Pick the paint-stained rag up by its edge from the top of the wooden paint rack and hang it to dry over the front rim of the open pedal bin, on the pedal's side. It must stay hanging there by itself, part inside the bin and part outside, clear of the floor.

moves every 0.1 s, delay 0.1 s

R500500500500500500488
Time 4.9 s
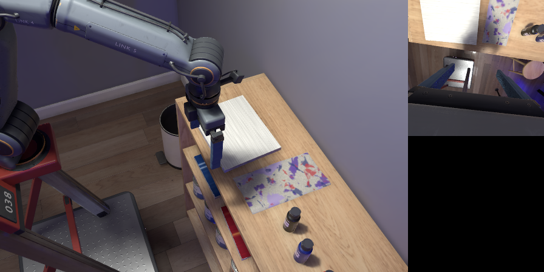C552 R500694389500600500537500407128e400593402

R504503499500496500500
R510507498500489500475
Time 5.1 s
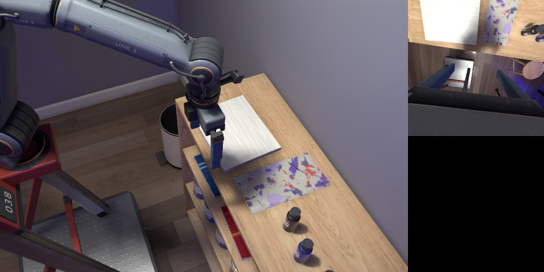C552 R500694389500600500538500407128e400593402

R515511496500484500500
R516512496500482500486
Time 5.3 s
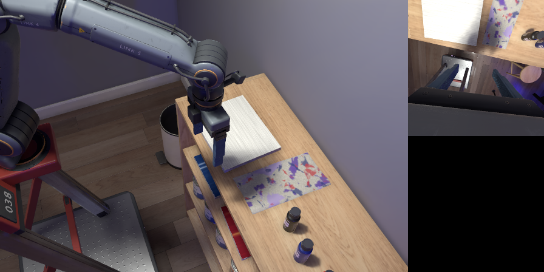C552 R504697388500600500550500413103e404595401

R517512496500482500500
R517513496500482500487
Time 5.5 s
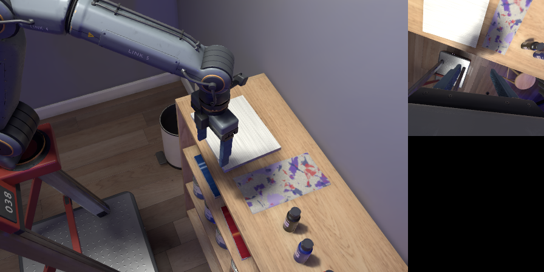C552 R507699388499600500561501420089e408596401

R517513495500482499500
R516513496500481499487
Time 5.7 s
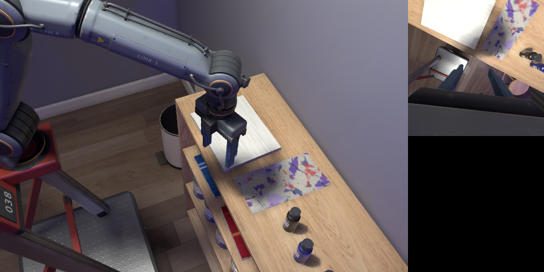C552 R511702387499600500571501429076e412598400

R516513496500481500500
R516514496500482500487
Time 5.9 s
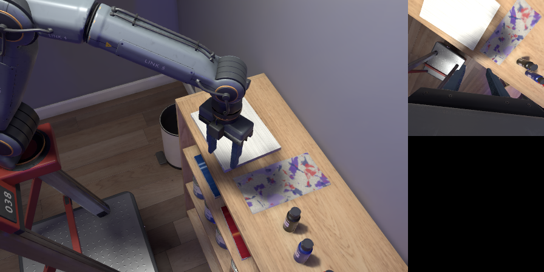C552 R514705386499600500580501440063e416600400

R515514496500482499500
R515514496500482499500
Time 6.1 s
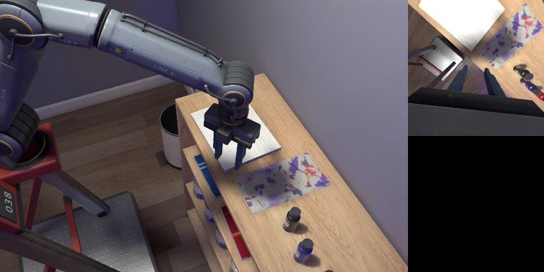C552 R517707385499600500585501448050e418601399

R515514496499482499500
R515515496499482500500
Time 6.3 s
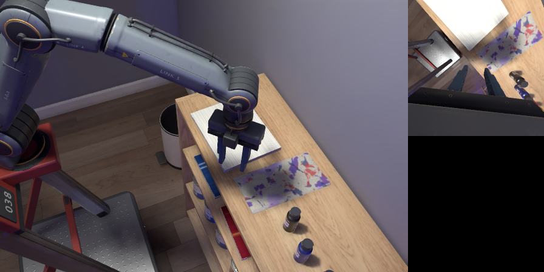C552 R520710384500600500592501460050e421603399

R515514497500482500500
R515515496500482500500
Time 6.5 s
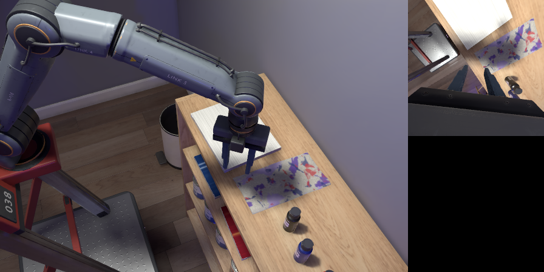C552 R523713384499600500596501473050e424605398

R513516496500482499500
R513516497500481499500
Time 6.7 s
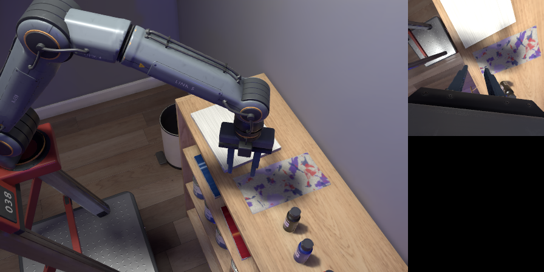C552 R526716383499600500599501486050e428607398

R513516497500481499500
R513517497500482500500
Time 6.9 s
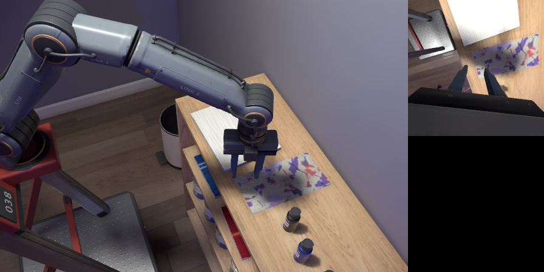C552 R529721382500600500600500503050e432611397

R512517497500482500500
R511518497500482500500
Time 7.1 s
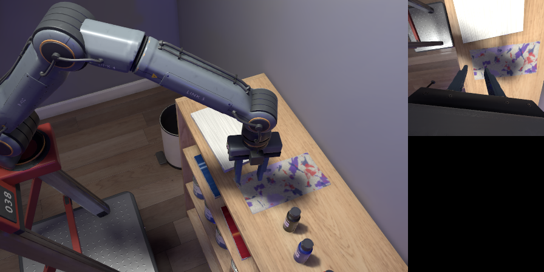C552 R531724381499600500599501513050e434612396

R509517498500483499500
R509517498500484499500
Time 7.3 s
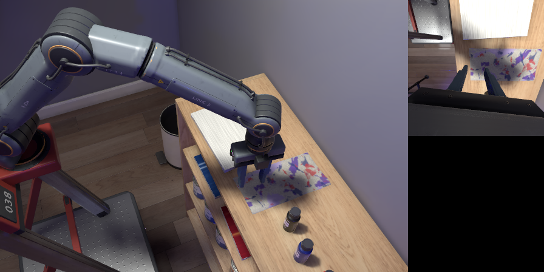C552 R533727381499600500597501526050e437615396

R506512499500488499500
hold
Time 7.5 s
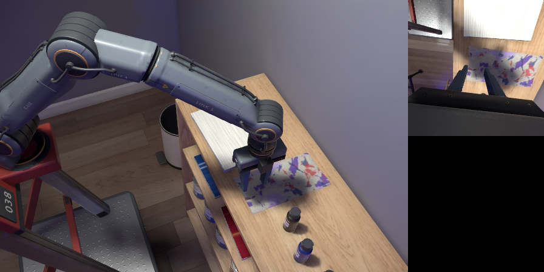C552 R535731381500600500593500537050e439617395

R500500500
hold
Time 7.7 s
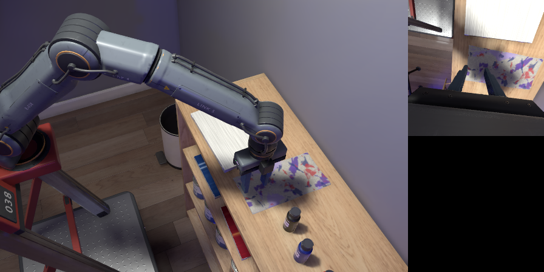C552 R535731380500600500592500539050e440617395

hold
R499504500
R499510501
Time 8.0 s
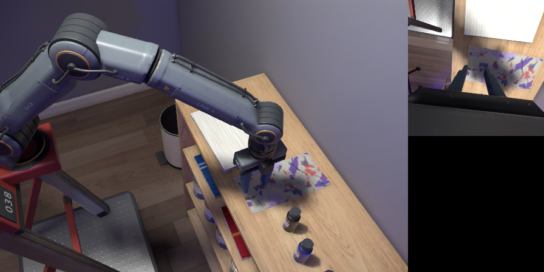C552 R535731380500600500592500539050e440617395

R499516501500501500500
R499519501
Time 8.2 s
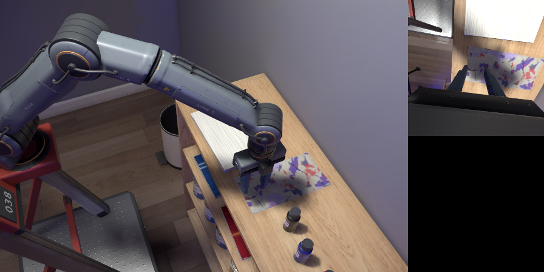C552 R535734381501600500592499539050e441618395

R499518501500501500500
R499513501500501500460
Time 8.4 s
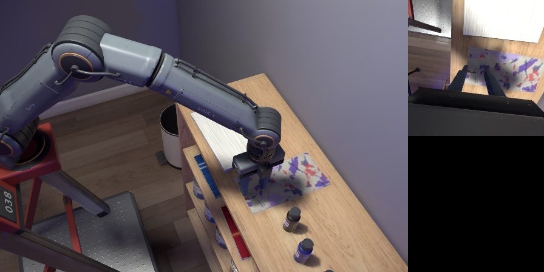C552 R535738381500600500592500538050e442619395

R499508500500500500460
R500505500500500500460
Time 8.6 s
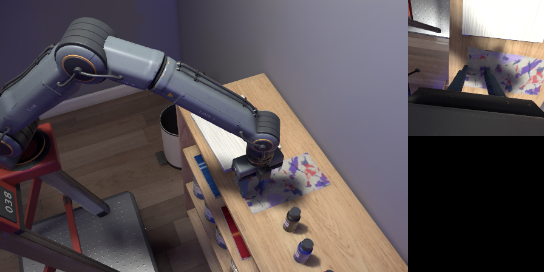C552 R535741381500600500593500537050e442620395

R500504500500500500490
R500504500500500500490
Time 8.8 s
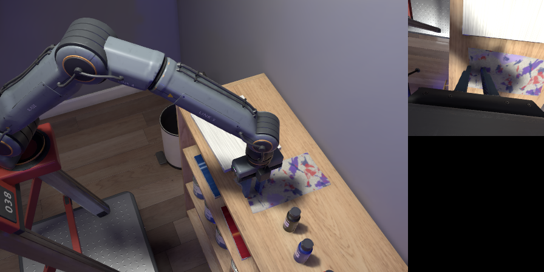C552 R535741381500600500593500538020e442620395

R500504500500500500495
R500504500500500500495
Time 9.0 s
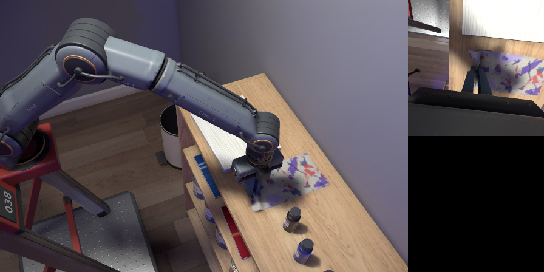C552 R535741381500600500593500537010e442620395

R500504500500500500495
hold
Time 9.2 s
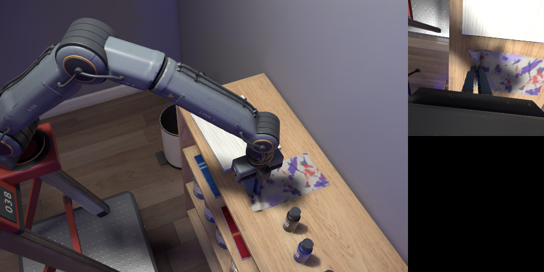C552 R535741381500600500593500537014e443620395

R499504500500500500490
R499504500500500500490
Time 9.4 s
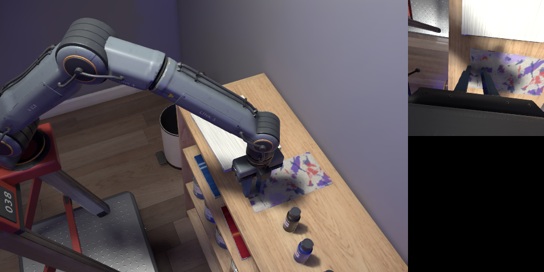C552 R535741381500600500593500537017e442620395

R500504501500500500492
R499504500500500500490
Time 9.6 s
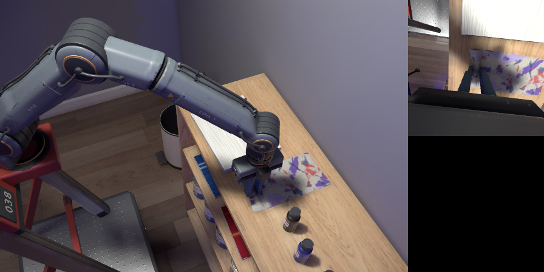C552 R535741381500600500593500537021e442620395

R499504500500500500490
R500504500500500500490
hold
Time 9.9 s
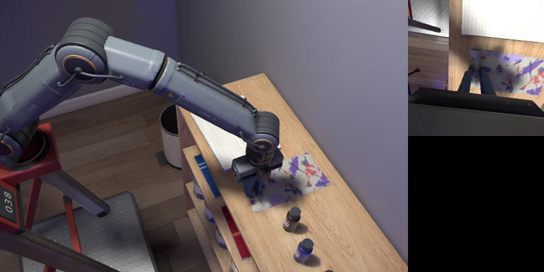C552 R535741381500600500593500537021e442620395

R500504500500500500495
R499504500500500500494
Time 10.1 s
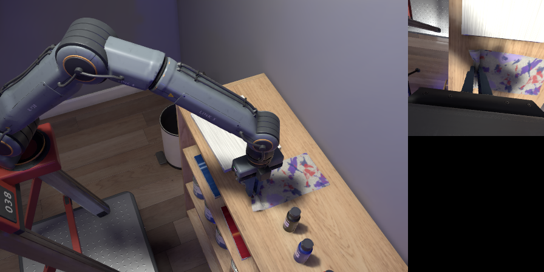C552 R535741381500600500593500537011e442620395

hold
R500500500
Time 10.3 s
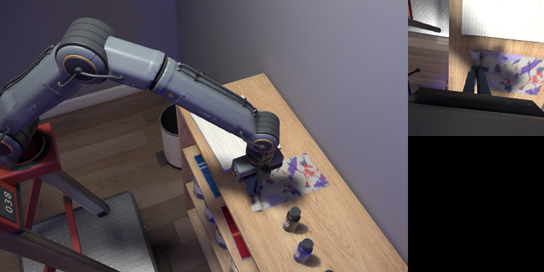C552 R535741381500600500593500537007e442620395

R500489500501500499500
R501475501502500496500
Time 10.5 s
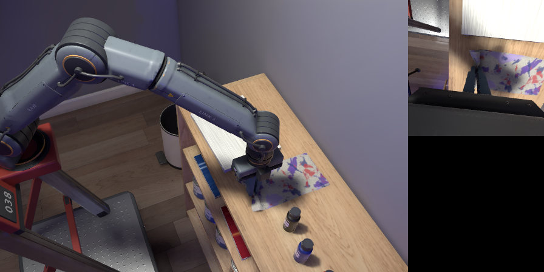C552 R535740381500600500593500537007e442619395

R501459501503500492500
R502452501504499490500
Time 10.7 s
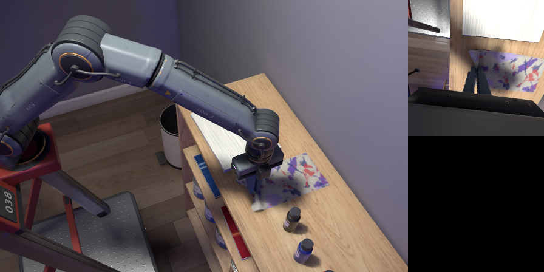C552 R535736381503600501593497537007e440617395

R502447501505499488500
R503447502506500488500
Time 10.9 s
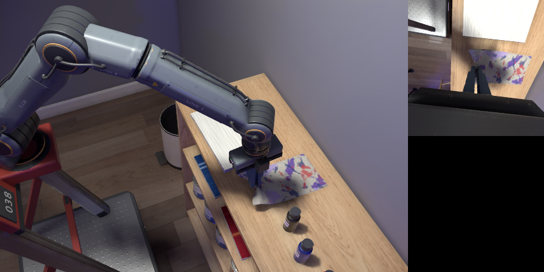C552 R535726381510599503592489537007e433612395

R501446503506500488500
R501447505505500488500
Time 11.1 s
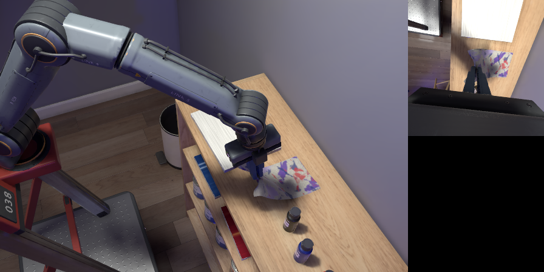C552 R536715382519598507591480537007e426606395

R499447507505500489500
R499448509504500490500
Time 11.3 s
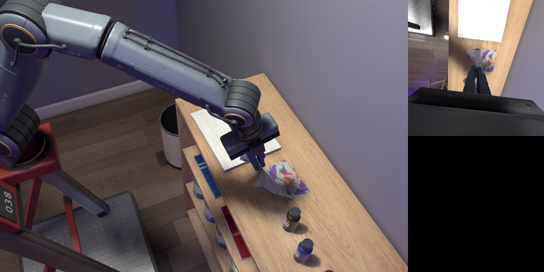C552 R536701383530595512588468536007e415600396

R497451511504500491500
R497454513503500492500
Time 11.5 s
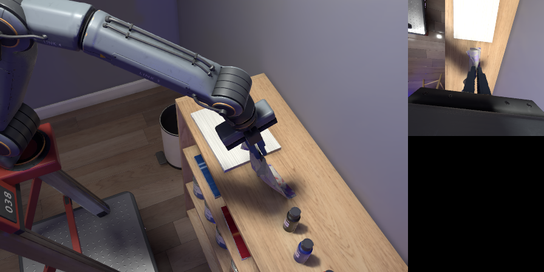C552 R536693384535593514586463535007e412598396

R497463511503500494500
R498475509502500496500
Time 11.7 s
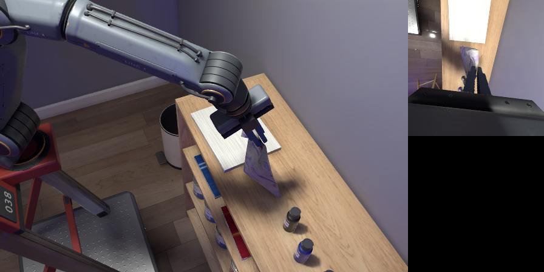C552 R535683387541590516583457534007e406595398

R498487504
hold
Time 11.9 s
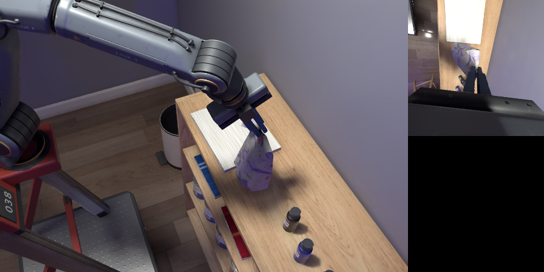C552 R535676389544588517582453533007e402594399

hold
hold
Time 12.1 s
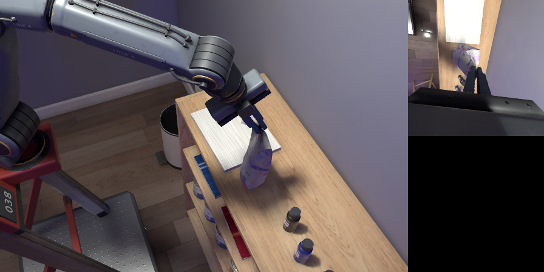C552 R535676389544588517582453533007e402594399

hold
hold
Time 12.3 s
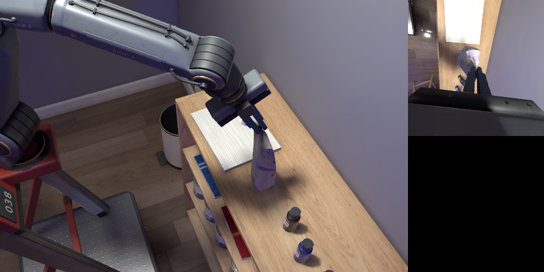C552 R535676389544588517582453533007e402594399

hold
hold
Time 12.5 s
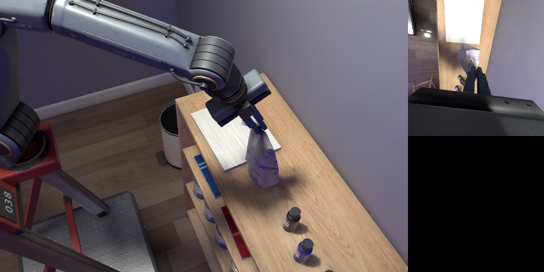C552 R535676389544588517582453533007e402594399

hold
hold
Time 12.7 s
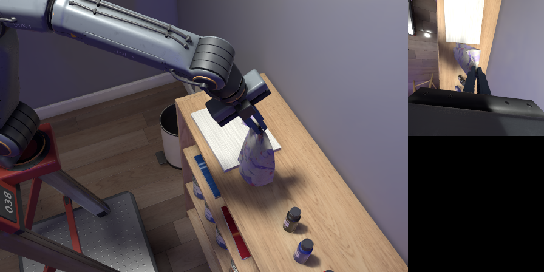C552 R535676389544588517582453533007e402594399

hold
hold
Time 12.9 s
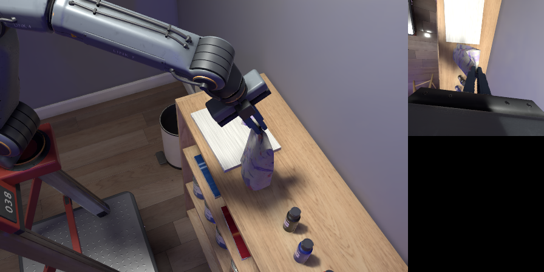C552 R535676389544588517582453533007e402594399

hold
hold
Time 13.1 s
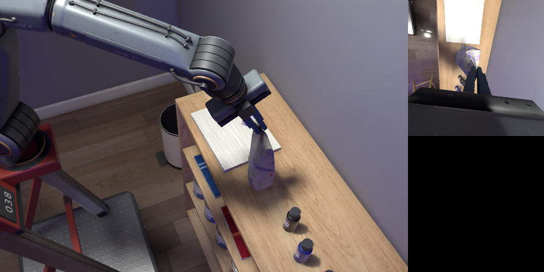C552 R535676389544588517582453533007e402594399

hold
hold
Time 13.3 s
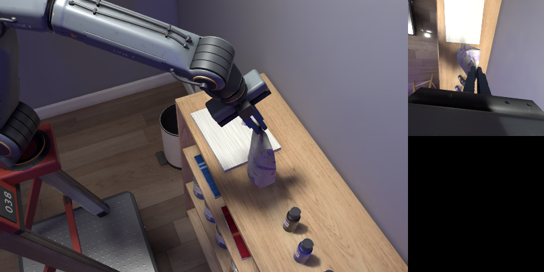C552 R535676389544588517582453533007e402594399

hold
hold
